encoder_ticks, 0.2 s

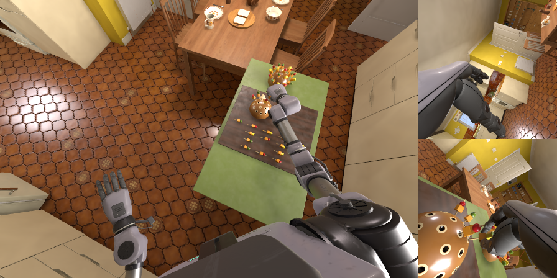R joints 6 31 80 10 -33 -3, 557 -551 122, 28 -39 -88, 96 8 27, 2, tips 13 34 123, 21 56 125, 5 45 63, -12 43 56, -28 40 51. L joints -49 23 130 -83 -24 71, 331 314 260, 68 42 -61, -73 29 -62, 96, tips 15 12 123, 26 -105 124, 5 -106 125, -16 -106 122, -40 -102 103. Torso joints 636. Base. Camera 209 -19 840, 29 -11 -95, -35 -94 0
2116,2396,2964,2161,1674,2009,2,13,34,123,21,56,125,5,45,63,-12,43,56,-28,40,51,1496,2305,3527,1103,1776,2860,96,15,12,123,26,-105,124,5,-106,125,-16,-106,122,-40,-102,103,636,0,0,2048

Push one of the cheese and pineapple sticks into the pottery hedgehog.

2109,2385,2956,2149,1685,2014,0,21,59,113,19,31,112,5,45,63,-12,43,56,-27,40,51,1493,2312,3528,1104,1771,2865,96,15,12,123,26,-105,124,5,-106,125,-16,-106,122,-40,-102,103,636,0,0,2048
